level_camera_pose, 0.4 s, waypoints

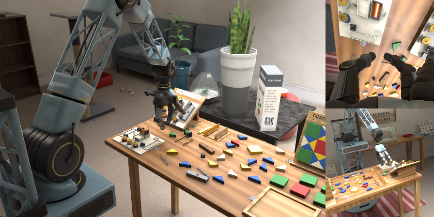R -3 649 1265, 1 100 2, 54 -2 84, 22, tips 0 -24 176, 30 125 157, 0 21 178, -30 123 158. Base. Camera 754, -1 41 91, 100 2 0
R499662566501600502554498584022t500500500i500500500m500500500r500500500 B500500500

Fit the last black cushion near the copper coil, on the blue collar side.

R530668541501600503536497593021m500499500r500502499
